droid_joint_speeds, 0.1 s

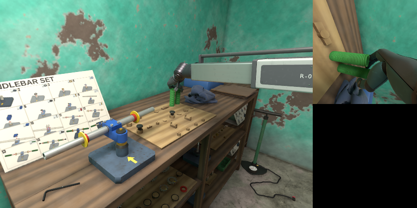R joints 0 81 270 -42 -37 -6, 932 -92 104, 17 -69 -71, 97 25 0, 40, tips 15 20 122, 24 74 123, 6 75 123, -8 32 79, -18 32 71. Torso joints 687. Base. Camera 83 650 433, 77 -53 -36, -56 -83 2

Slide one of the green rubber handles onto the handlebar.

[0.00, 0.00, 0.000, 0.00, 0.00, 0.00, 0.65, 0.001, 0.010, 0.000, 0.000, -0.014, 0.000, 0.000, -0.012, 0.000, 0.000, 0.000, 0.000, 0.000, 0.000, 0.000, 0.000, 0.000, 0.000, 0.00]
